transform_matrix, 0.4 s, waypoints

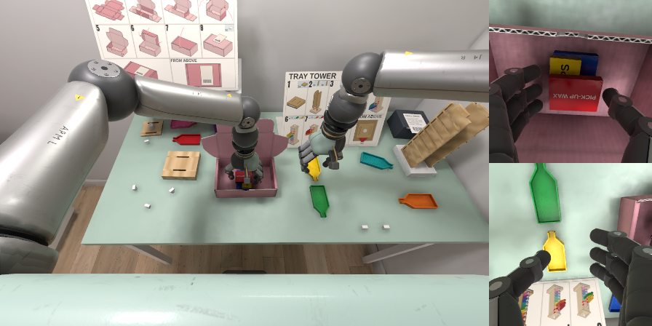R 487 -227 963, 0 0 -100, -1 100 0, 45, tips 0 -33 145, 23 30 146, 0 30 147, -23 30 146. L 508 -1 846, 0 0 -100, -1 100 0, 70, tips 0 47 145, 23 -41 147, 0 -40 146, -23 -41 147. Base. Head 0 56. Camera 127 -1 1504, 56 0 -83, 0 -100 0
right matrix: -1.000 -0.010 0.002 0.487 -0.010 1.000 0.001 -0.227 -0.002 0.001 -1.000 0.963; gripper: 0.045; thumb: 0.000 -0.033 0.145; index: 0.023 0.030 0.146; middle: 0.000 0.030 0.147; ring: -0.023 0.030 0.146
left matrix: -1.000 -0.012 -0.005 0.508 -0.012 1.000 0.004 -0.001 0.005 0.004 -1.000 0.846; gripper: 0.070; thumb: 0.000 0.047 0.145; index: 0.023 -0.041 0.147; middle: 0.000 -0.040 0.146; ring: -0.023 -0.041 0.147
base: 0.000 0.000 0.000
head: 0.002 0.977

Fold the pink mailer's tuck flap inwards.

right matrix: -1.000 -0.010 0.002 0.488 -0.010 1.000 0.002 -0.227 -0.002 0.002 -1.000 0.963; middle: 0.000 0.030 0.146; ring: -0.023 0.030 0.147
left matrix: -1.000 -0.012 -0.005 0.505 -0.012 1.000 0.004 0.015 0.005 0.004 -1.000 0.897; gripper: 0.067; thumb: 0.000 0.043 0.145; index: 0.023 -0.042 0.147; ring: -0.023 -0.042 0.147
